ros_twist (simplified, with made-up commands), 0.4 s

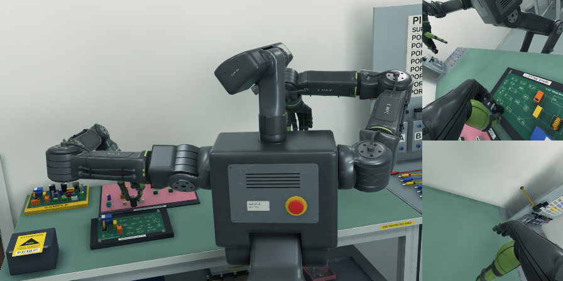R 459 -39 1053, 0 0 -100, 97 -26 0, 96, tips 15 -12 123, 21 106 124, 4 106 125, -13 107 122, -28 104 102. L 317 461 906, 0 -1 -100, 7 100 -1, 9, tips 15 -28 125, 16 -61 126, 6 -44 68, -10 -41 61, -22 -40 55. Base. Camera -1153 -55 1559, 94 16 -30, 15 -99 -7

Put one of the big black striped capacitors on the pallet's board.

right_twist: {linear: {x: 0.000, y: 0.000, z: 0.000}, angular: {x: 0.00, y: 0.00, z: 0.00}}
right_gripper: {position: 0.096}
right_thumb: {thumb_x: 0.000, thumb_y: 0.000, thumb_z: 0.000}
right_index: {index_x: 0.000, index_y: 0.000, index_z: 0.000}
right_middle: {middle_x: 0.000, middle_y: 0.000, middle_z: 0.000}
right_ring: {ring_x: 0.000, ring_y: 0.000, ring_z: 0.000}
right_little: {little_x: 0.000, little_y: 0.000, little_z: 0.000}
left_twist: {linear: {x: -0.014, y: -0.008, z: -0.008}, angular: {x: 0.00, y: -0.01, z: -0.15}}
left_gripper: {position: 0.000}
left_thumb: {thumb_x: 0.000, thumb_y: 0.000, thumb_z: 0.000}
left_index: {index_x: 0.000, index_y: 0.000, index_z: 0.000}
left_middle: {middle_x: 0.000, middle_y: 0.000, middle_z: 0.000}
left_ring: {ring_x: 0.000, ring_y: 0.000, ring_z: 0.000}
left_little: {little_x: 0.000, little_y: 0.000, little_z: 0.000}
cmd_vel: {linear: {x: 0.000, y: 0.000}, angular: {z: 0.000}}
